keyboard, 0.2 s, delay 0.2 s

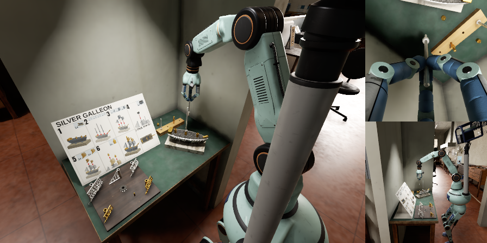R 60 460 827, -1 100 1, -84 -2 54, 1, tips 0 -9 146, 8 4 146, -7 4 147. Base. Camera 705, 3 60 80, 100 -5 0

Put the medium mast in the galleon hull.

> d17 f6 s38 q1 x1
